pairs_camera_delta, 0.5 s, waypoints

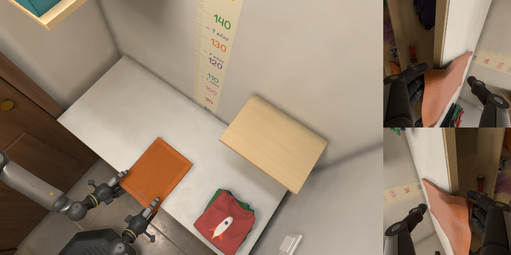R -170 351 1103, 47 -50 72, -35 64 68, 78, tips 0 -51 145, 23 47 147, 0 45 147, -23 45 147. L -314 242 1138, 61 -39 68, 26 -72 -65, 79, tips 0 50 145, 23 -46 147, 0 -46 147, -23 -46 146. Base. Camera 1176, 1 -35 -94

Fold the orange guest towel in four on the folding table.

R: position x=-6 y=+3 z=-9 grip=-23 thumb thumb_x=+0 thumb_y=+13 thumb_z=+0 index index_x=+0 index_y=-11 index_z=+0 middle middle_x=+0 middle_y=-8 middle_z=+0 ring ring_x=+0 ring_y=-9 ring_z=+0 | L: position x=-5 y=+4 z=-6 grip=-22 thumb thumb_x=+0 thumb_y=-13 thumb_z=+0 index index_x=+0 index_y=+10 index_z=+0 middle middle_x=+0 middle_y=+10 middle_z=+0 ring ring_x=+0 ring_y=+10 ring_z=+0 | base forward=+0 left=+0 turn_left=+0.0
